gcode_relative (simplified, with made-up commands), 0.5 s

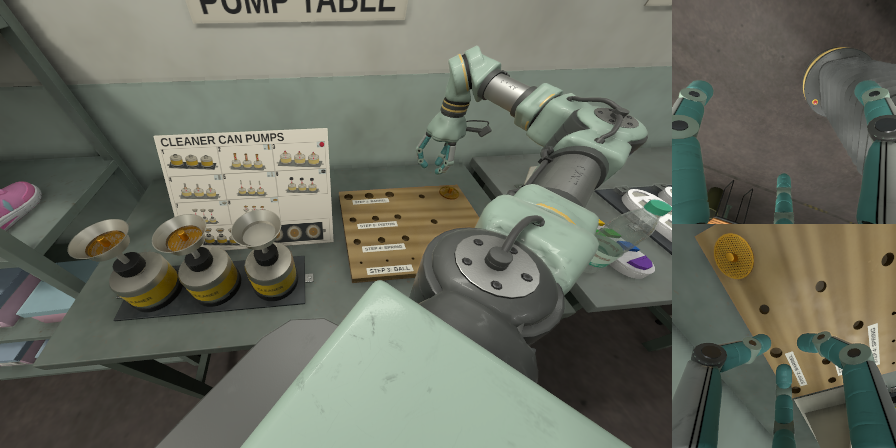R 240 -706 155, 0 1 -100, 11 99 1, 32, tips 0 -23 146, 21 12 146, -21 12 147. L 301 382 189, 0 0 -100, 33 -95 0, 142, tips 0 82 147, 71 -41 147, -71 -41 147. Base. Head -50 48. Camera 73 -62 567, 43 -51 -74, -77 -64 0

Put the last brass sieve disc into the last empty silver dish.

T1 G91 G1 X-37.8 Y-86.0 Z-67.5 A0.1 B-0.3 C-0.5 S31.8
T2 G91 G1 X0.1 Y-0.3 Z0.1
